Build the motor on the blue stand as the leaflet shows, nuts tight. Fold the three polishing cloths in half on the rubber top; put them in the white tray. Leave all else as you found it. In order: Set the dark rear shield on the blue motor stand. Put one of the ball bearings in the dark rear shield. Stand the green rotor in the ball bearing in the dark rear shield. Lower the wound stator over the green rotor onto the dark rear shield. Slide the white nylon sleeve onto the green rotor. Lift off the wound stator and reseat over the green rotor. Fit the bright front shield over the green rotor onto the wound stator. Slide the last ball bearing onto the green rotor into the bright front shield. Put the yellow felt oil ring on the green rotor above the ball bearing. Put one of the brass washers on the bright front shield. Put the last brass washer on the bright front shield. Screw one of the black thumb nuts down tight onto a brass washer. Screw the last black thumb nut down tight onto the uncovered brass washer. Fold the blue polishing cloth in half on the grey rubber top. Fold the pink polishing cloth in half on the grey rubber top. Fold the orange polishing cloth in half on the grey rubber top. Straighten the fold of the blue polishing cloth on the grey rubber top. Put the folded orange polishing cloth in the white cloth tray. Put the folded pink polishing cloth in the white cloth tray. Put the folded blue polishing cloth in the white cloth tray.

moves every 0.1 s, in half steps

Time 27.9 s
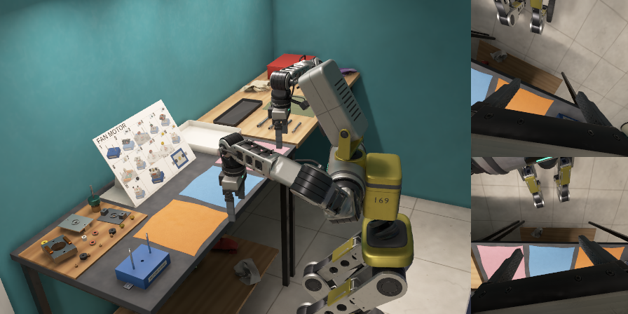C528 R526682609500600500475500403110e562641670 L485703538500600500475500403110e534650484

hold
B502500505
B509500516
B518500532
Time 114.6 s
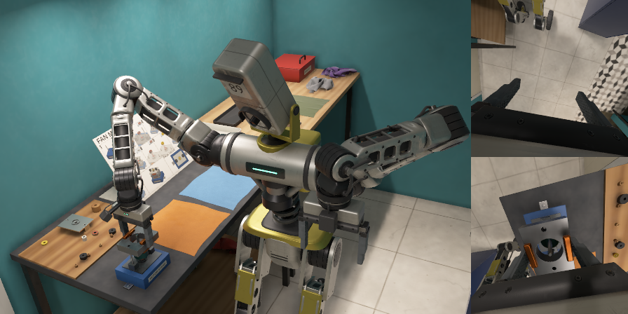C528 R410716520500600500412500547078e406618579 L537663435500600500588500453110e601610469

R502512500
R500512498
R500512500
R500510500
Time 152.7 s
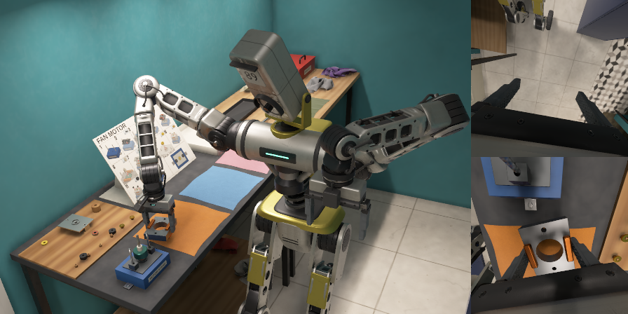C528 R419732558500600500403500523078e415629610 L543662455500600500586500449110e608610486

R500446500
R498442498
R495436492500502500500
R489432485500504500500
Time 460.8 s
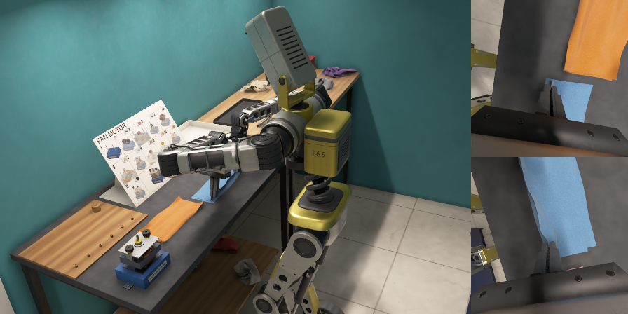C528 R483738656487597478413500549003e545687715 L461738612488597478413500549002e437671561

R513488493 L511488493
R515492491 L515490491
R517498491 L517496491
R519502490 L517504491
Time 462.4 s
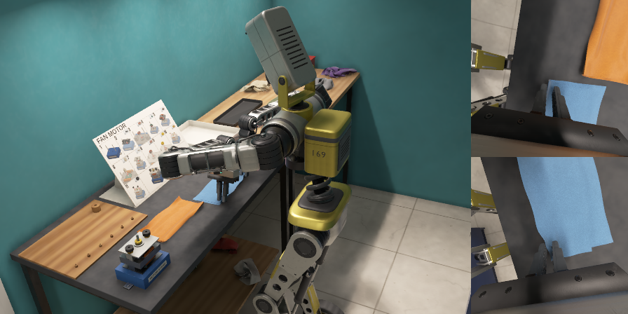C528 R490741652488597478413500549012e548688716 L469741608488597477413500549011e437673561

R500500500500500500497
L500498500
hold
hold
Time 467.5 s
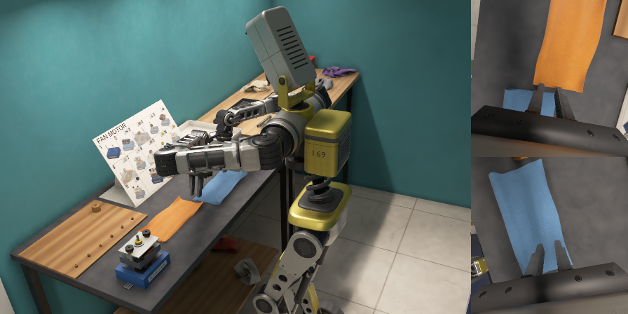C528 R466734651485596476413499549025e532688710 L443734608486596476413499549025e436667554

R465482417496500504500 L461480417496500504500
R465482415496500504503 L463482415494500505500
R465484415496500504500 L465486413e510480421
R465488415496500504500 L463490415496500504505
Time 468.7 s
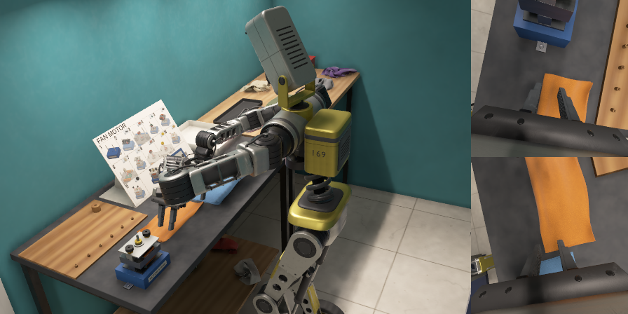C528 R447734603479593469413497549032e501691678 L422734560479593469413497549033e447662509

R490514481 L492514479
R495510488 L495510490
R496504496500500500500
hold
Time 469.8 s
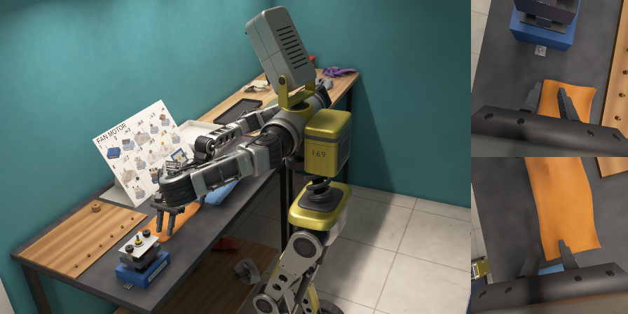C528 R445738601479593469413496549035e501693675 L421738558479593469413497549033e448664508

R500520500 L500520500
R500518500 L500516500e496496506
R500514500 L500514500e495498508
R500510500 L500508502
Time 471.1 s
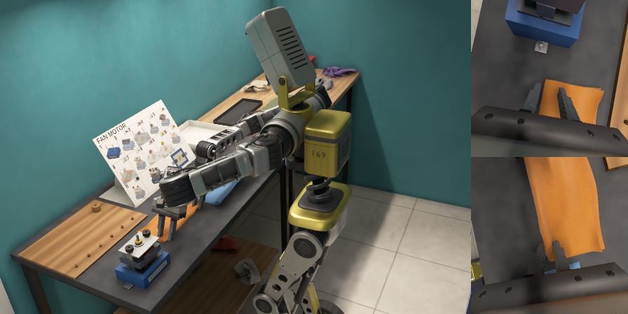C528 R446742601478593469413496549017e502695675 L422742557478593469413496549028e448664509

R504504496500500498495 L504502496500500498486
R504502496 L504502496
R506502497500500500494 L504502496500500500493
R508502497500500500494 L506502497500500500493
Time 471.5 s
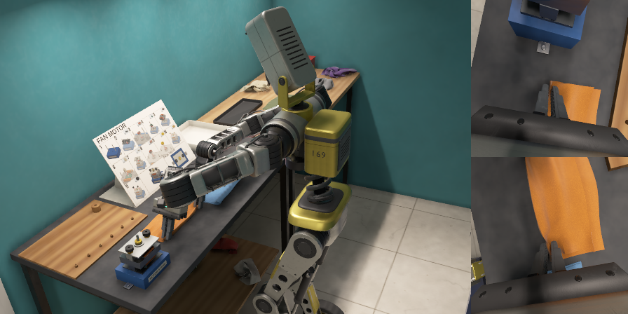C528 R447742600478593469413496549009e502695675 L423742557479593469413496549005e448664508

R508502497 L504502496500500500495
L504500496
R502500498
hold
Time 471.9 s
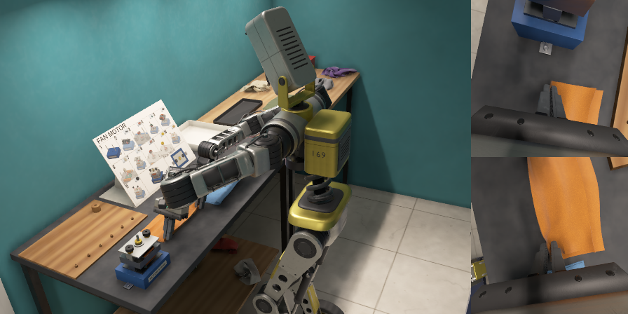C528 R448742600478593469413496549008e502696675 L423742556478593469413496549002e449664507

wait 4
R500498500 L500498500
R500496500 L500496500
R500494500 L500494500
R500494500 L498492500
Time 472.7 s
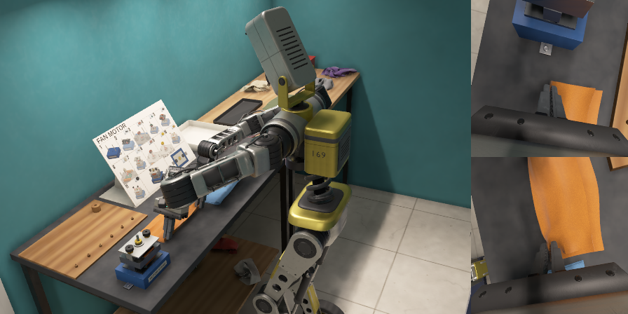C528 R448741600478593469413496549008e502695675 L424741556479593469413496549002e449664507

R500492500 L498490500
R498490500 L498490502
R496486502 L498486502
R496482502 L496482502
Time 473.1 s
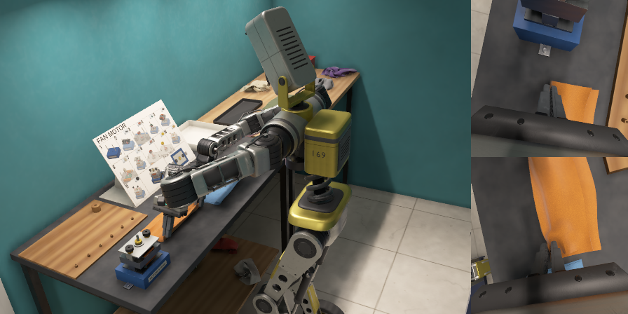C528 R447739600478593469413496550008e501694675 L423739556479593469413496549002e449663507

R496476504 L496478504
R494476503 L494478503
R496484504 L496484502
R498494500
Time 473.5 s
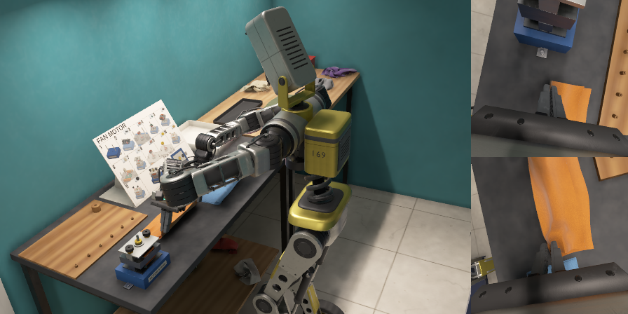C528 R446734601478593469413496550008e500692676 L422734557479593469413496549002e449662507

hold
hold
R498492502 L496492504
R494482505500500502500 L494482505500500502500
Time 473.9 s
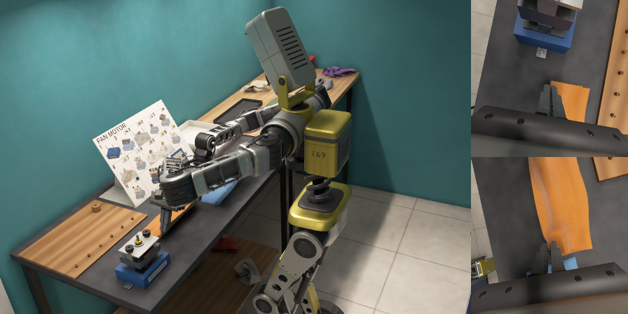C528 R446733601478593469413496550008e500691675 L421733557478593469413496549002e449662507

R489472509500500504500 L489472509500500504500
R487464511500498506500 L487464511500500506500
R485456513500498506500 L485456513500500506500
R485452513500500506500 L485452513499500508500
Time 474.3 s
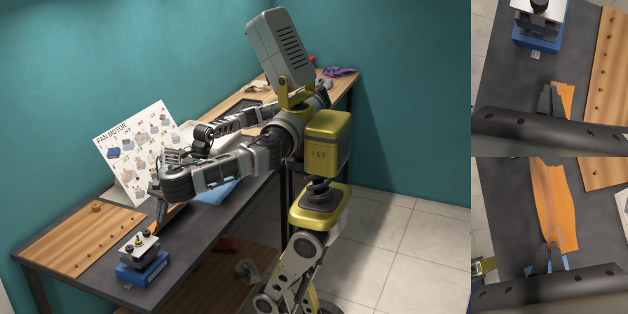C528 R443725603475592469413493549008e499688677 L419725560474592469413492549002e448660508

R485450513499500508500 L485450513499500508500
R487452515499500508500 L487452515499498508500
R489452515499500508500 L487452515499498508500e493478513
R489452515499500508500 L487452515499500508500
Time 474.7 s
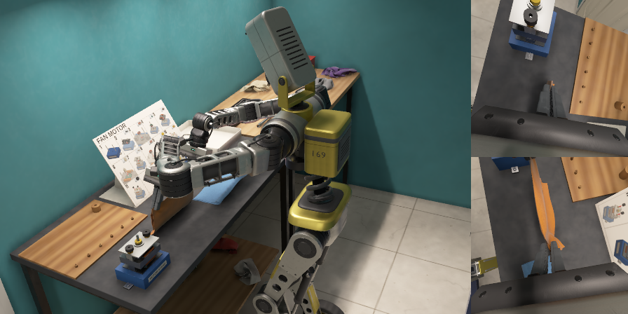C528 R440714606469590468414487549008e499683680 L416714563469590468414487549002e447656510

R489452515500500506500 L489454515500500506500
R489456513500500506500 L491458513500500506500
R491464509500498506500 L491464511500500506500
R495474508500498504500 L493472507500500506500
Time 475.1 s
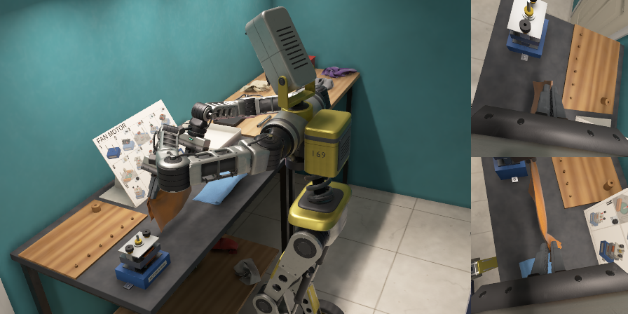C528 R438705609465588468414484548008e498678682 L414705566465588468414484549002e446653512

R496480506 L496480506
R496488504502500502500 L496488504
R498494502 L498494502
hold
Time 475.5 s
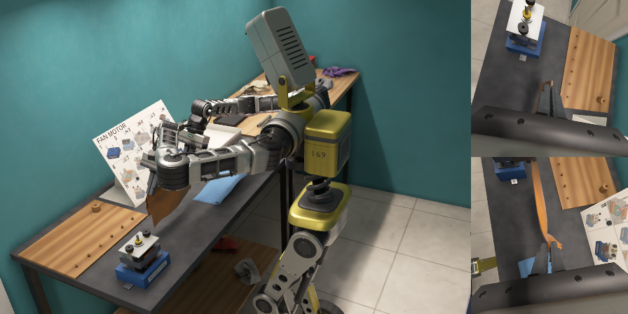C528 R437703610464588468414483548008e498677682 L413703566465588468414483549002e446652513

hold
hold
hold
hold
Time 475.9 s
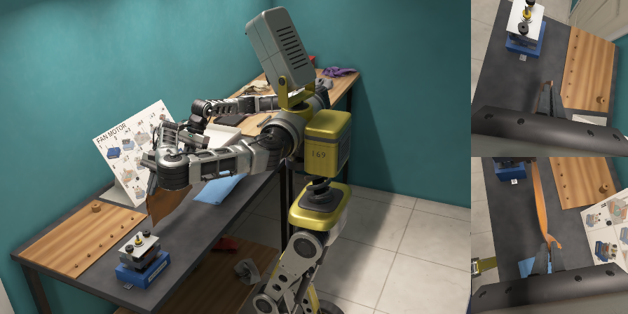C528 R437703610464588468414483548008e498677682 L413703567464588468414483549002e446652513

hold
hold
hold
hold
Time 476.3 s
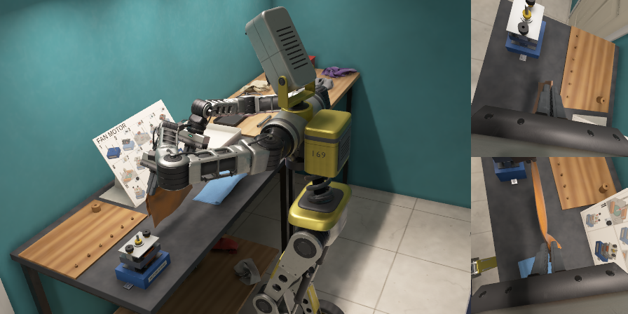C528 R437703610464588468414483548008e498677682 L413703567464588468414483549002e446652513

hold
hold
hold
hold
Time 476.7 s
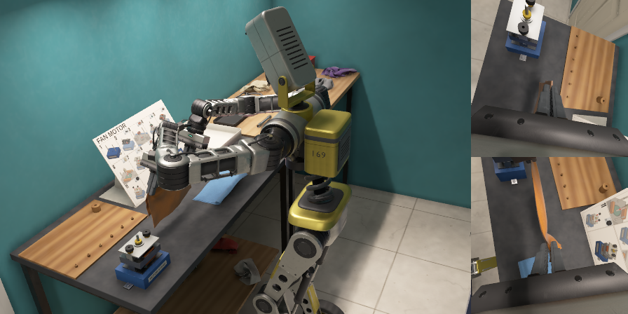C528 R437703610464588468414483548008e498677682 L413703567464588468414483549002e446652513

hold
hold
hold
hold
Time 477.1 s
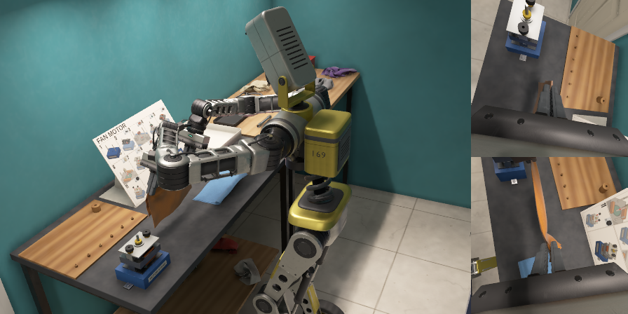C528 R437703610464588468414483548008e498677682 L413703567464588468414483549002e446652513

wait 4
R504498504498502500500 L501498508
R509496511498504502500 L503496516500504502500
R516494519500508502500 L504494526500508502500
R520494526500510500500 L505492533500510502500
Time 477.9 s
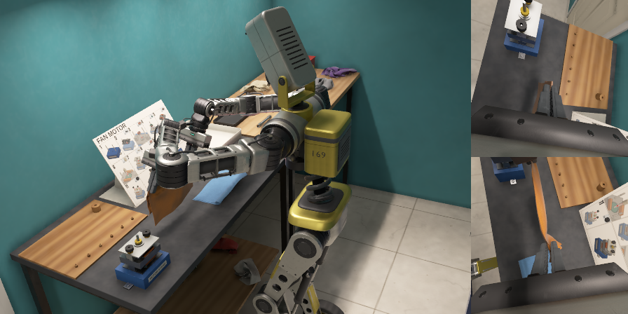C528 R439702612462587469416482551008e500677685 L414702570463588469416482551002e444652515

R523490532500510500500 L507490541498510502500
R529488536500512502500 L510488549498512502500
R533486541498516502500 L511488557500516502500
R535488543498516502500 L511486561500516502500
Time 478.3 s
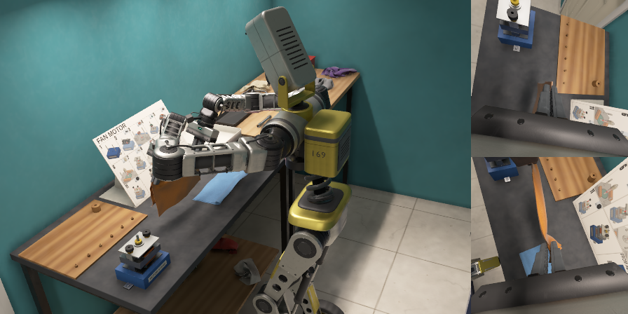C528 R446699620459587472422482559008e505677692 L416700580459587472422482559002e441650523

R534488545500516502500 L511486563500516502500e486482551
R534486545500516502500 L513486563500518504500e490476551
R535484543500516502500 L513486563500518504500e494468552
R537486543500518502500 L513486565500518502500e496470554
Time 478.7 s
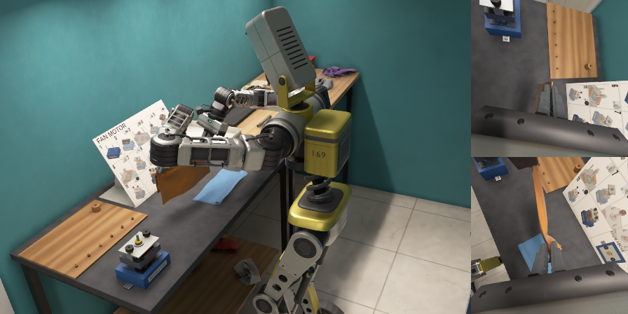C528 R453696629454586477430480569008e512677700 L418697594454586477430481569002e439645535

R535486543500518502500 L513484565500518502500e496480552
R533486543500516502500 L515486563500516502500e498484552
R529488538500514502500 L513486559500514502500e498490548
R527488534500514502500 L512488553500514504500e500492544
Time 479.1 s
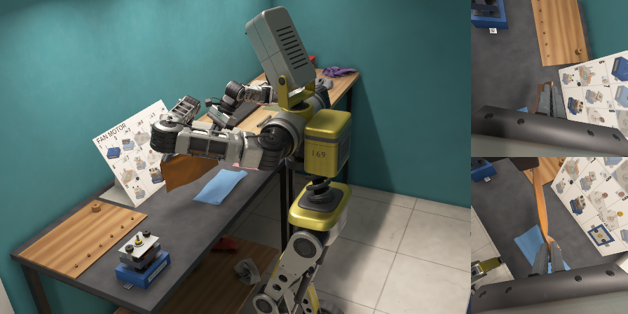C528 R460693639449584483440479577007e519676707 L421693608450585482439480577002e438641546

R524490528500512500500 L510490547500514502500
R520490526500510500495 L509490541500512502500
R514494521500508500500 L507494533500508502500
R513496515500506500500 L506496525500506502500
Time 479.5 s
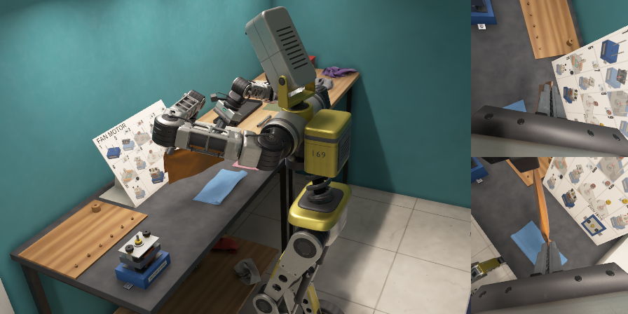C528 R465691644448584487446479582003e524675710 L424691617447584486446480582002e438640554

R509496509500504500500 L503496516
R503496506 L501498510500504500500
R502498504500502500500
L500500502
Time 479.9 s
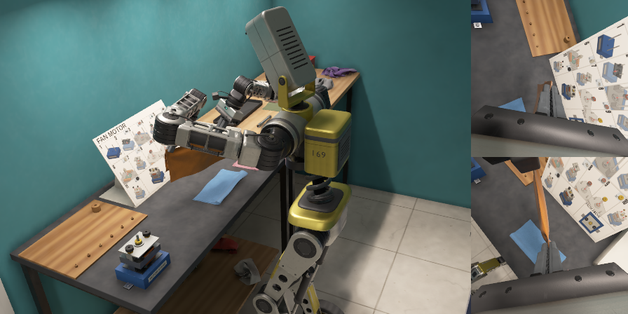C528 R466691646447584488448479583003e525674711 L424691620447584487448480583002e439640556

hold
hold
hold
hold
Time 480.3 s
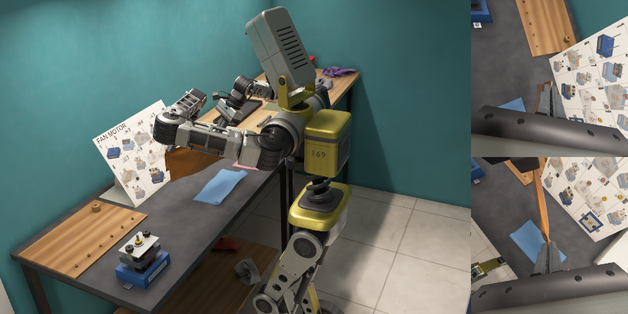C528 R466691646447584488448479583003e525674711 L424691620447584488448480583002e439640556

hold
hold
B500500497
B500500491
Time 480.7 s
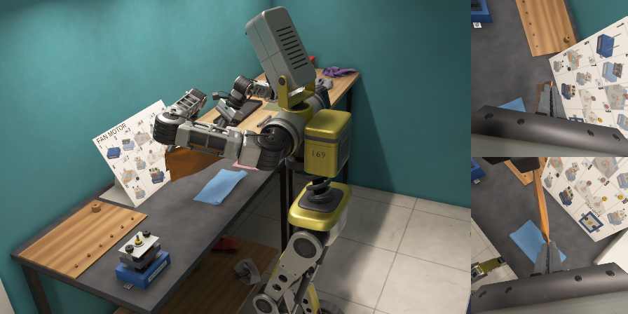C528 R466691646447584488448479583003e525674711 L424691620447584488448480583002e439640556

B500500484
B500500477
B500500470
B500500464
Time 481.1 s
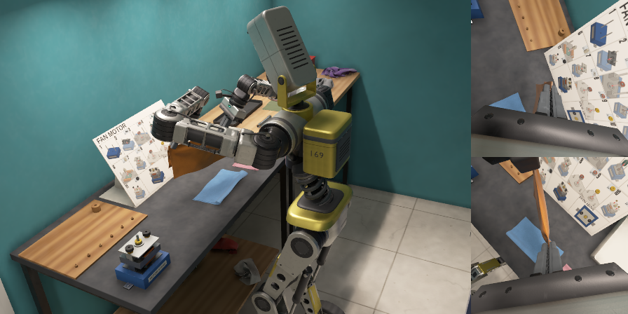C528 R470691651447584492454479586003e533674712 L426691628446584491454480586002e436640564

L502500502 B500500459
R502500502 B500500453
B500500447
B500500442
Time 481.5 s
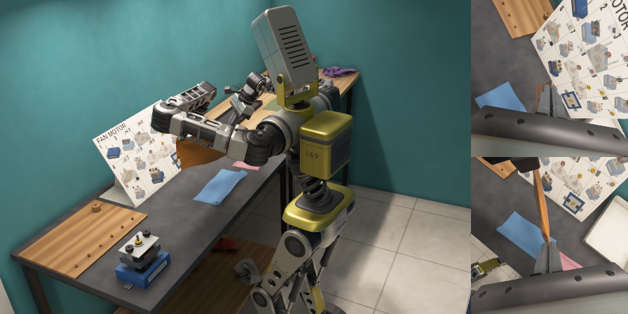C528 R479691662446584499467479592003e551674713 L433691645446584499467480592002e433640580

B500500438
B500500433
B500500429
B500500426
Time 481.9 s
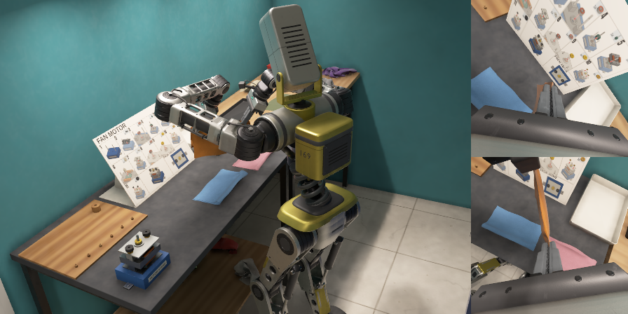C528 R492691672447584509483479596003e575674710 L443691664446584508483480596002e433640603

B500500423
B500500421
L502500502 B500500419
B500500417
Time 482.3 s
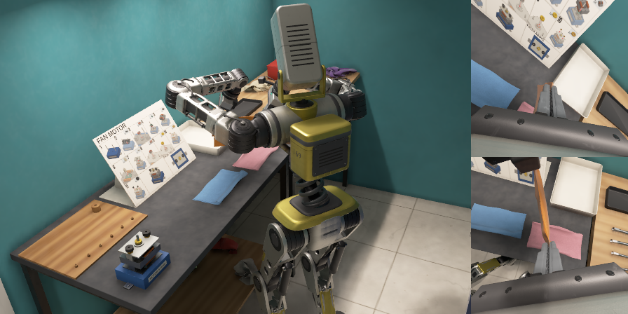C528 R515691684451584523509479597003e602674700 L466691689450584522509480597002e439640630

L500500500 B500500416
B500500416
B500500416
B500500417
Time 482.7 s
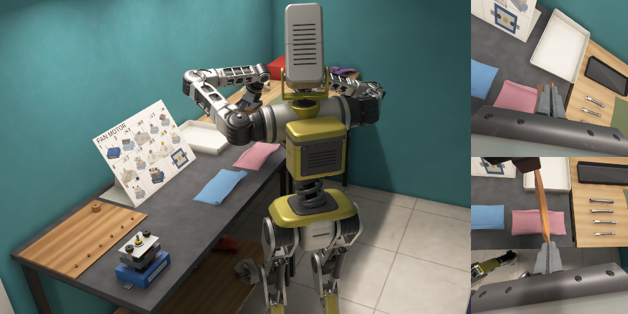C528 R540691689458584534534479592003e627674682 L493691707458584534534480592002e452640656

B500500418
B500500420
B500500422
B500500425
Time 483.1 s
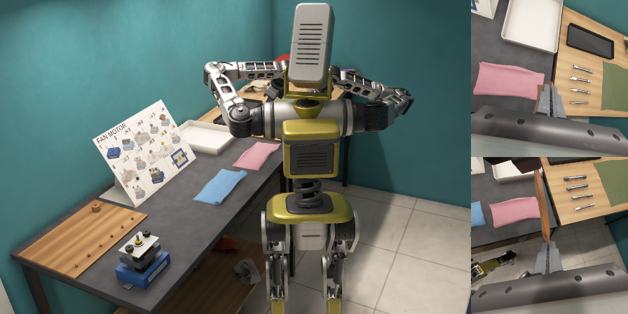C528 R563691688468584544555479581003e647674660 L523691716467584543555480581002e470640678

B500500428
B500500432
B500500436
B500500441
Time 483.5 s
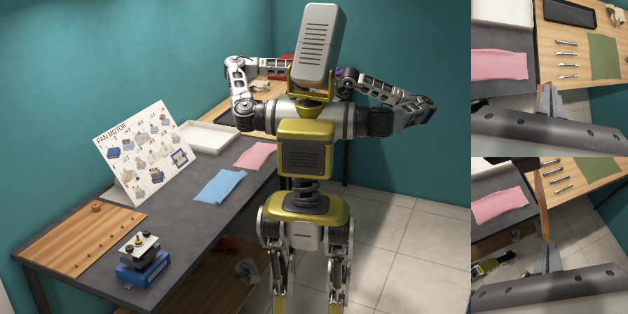C528 R583691683478584549571479567003e659674638 L549691719477584549571480567002e490640692

B500500446
L498500500 B500500451
B500500457
B500500463
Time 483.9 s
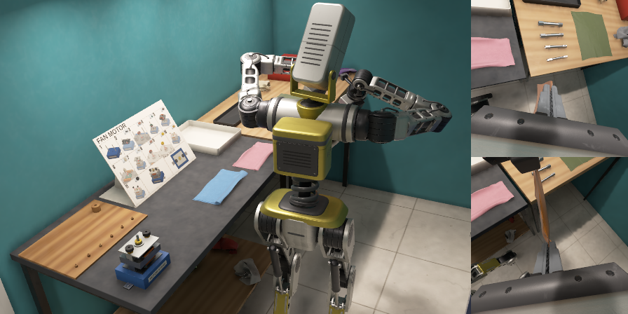C528 R596691676485584552580479556003e664674620 L568691717485584552580480556002e505640699

B500500469
B500500475
L498500502 B500500482
R498500502 B500500489
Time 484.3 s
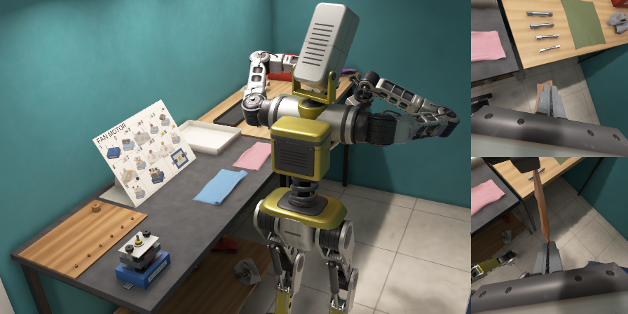C528 R602691672489584553584479550003e666674611 L577691715489584553584480550002e514640702

B500500495
B506500499
B517500500
B530500500
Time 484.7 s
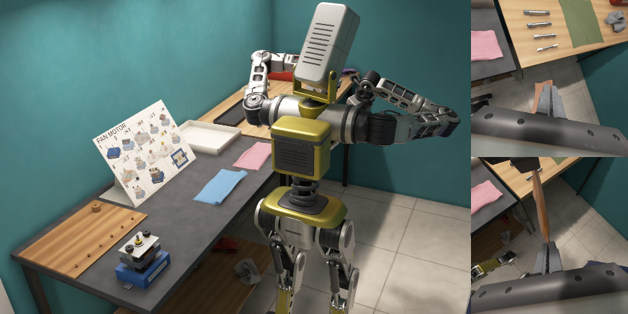C528 R604690674490584553585479549003e667674613 L580690717490584554585479548002e516640705

B541500500
B551500500
B558500500
B562500500
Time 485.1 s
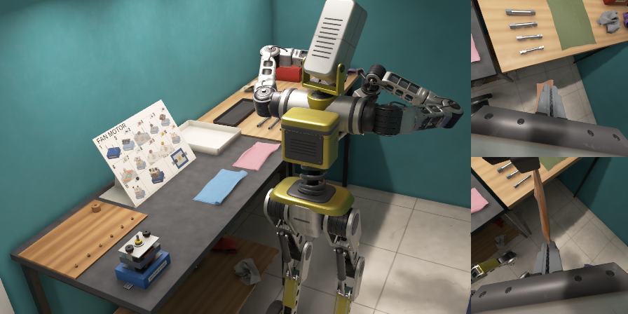C528 R615691692490584553585479549003e678674631 L591691735490584554585479549002e526640724

B563500500
B561500499
B556500499
B550500500
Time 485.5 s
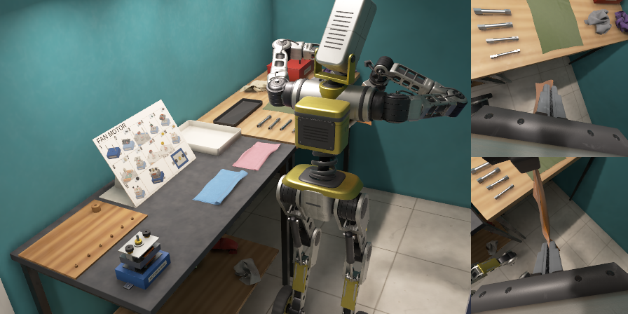C528 R629691716490584553585480549003e692674654 L605691759490584553585480549002e540640747

L498498498 B541500500
B529500500
R498498496502500500500 B516500500
R498498496 B505500501
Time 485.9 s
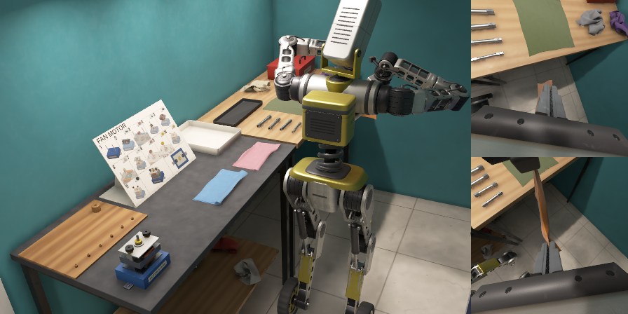C528 R636691728490584553585480549003e699675666 L611691771489584553585480549002e547640759

B500500506
B499500514
B500500522
L498502502 B500500530
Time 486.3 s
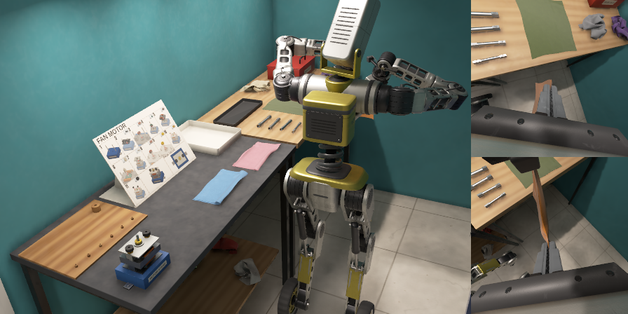C528 R633691729488584553583479552003e698675670 L606691771488584553583480552002e543640757

B501500538
R498500500 B501500545
B500500552
B500500558
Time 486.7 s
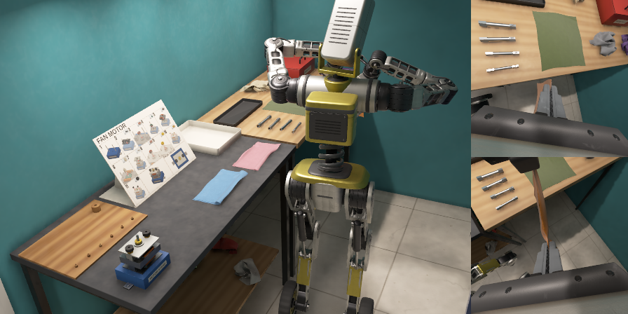C528 R621691736481584551575479562003e694675686 L590691774481584551576480562002e528640751

R498498500 L498498500 B500500564
B500500569
L498500500500498500500 B500500573
B500500576
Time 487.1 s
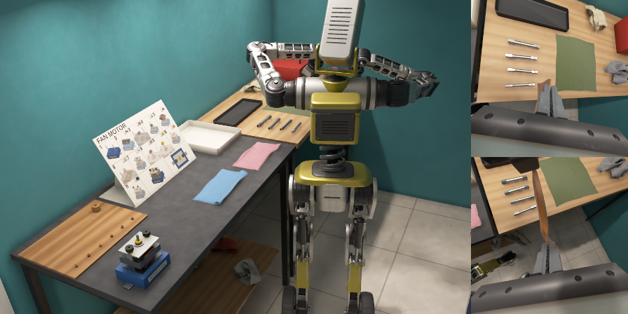C528 R602691743471584546561479576003e683675709 L563691773471584546561480577002e508640738

B500500579
B500500581
B500500582
B500500582
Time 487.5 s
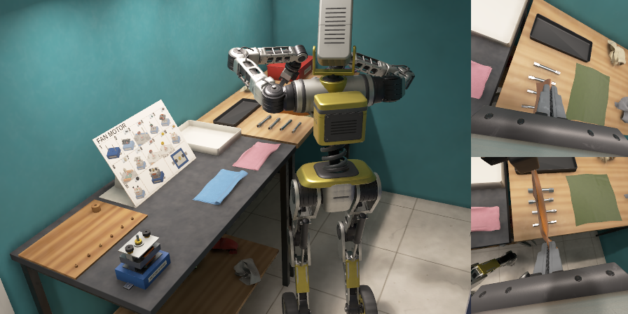C528 R578691745460584538541479589003e666675732 L533691766460584537540480589002e488640718

R500500498500498500500 B500500582
B500500580
R500500500 B500500578
B500500575
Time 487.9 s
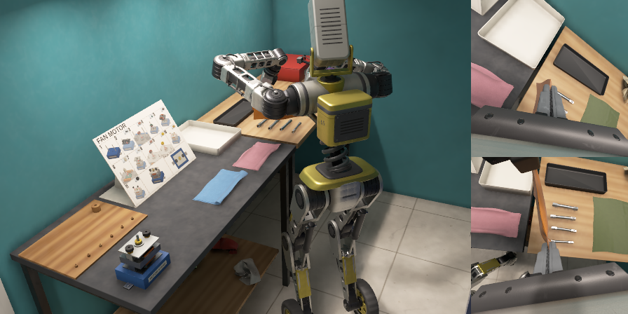C528 R555691742452584526517479596003e643675751 L506691751452584526517479596002e474640694

B500500571
B500500566
B500500561
B500500556
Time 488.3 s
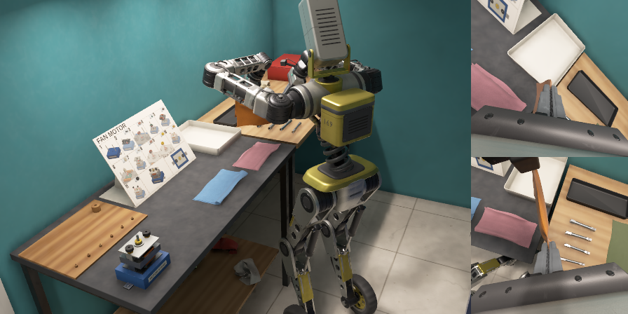C528 R536691735448584516497479598003e621675762 L487691734448584516497479598002e467640671

B500500550
R502500500 L500500502 B500500542
B500500534
B500500527
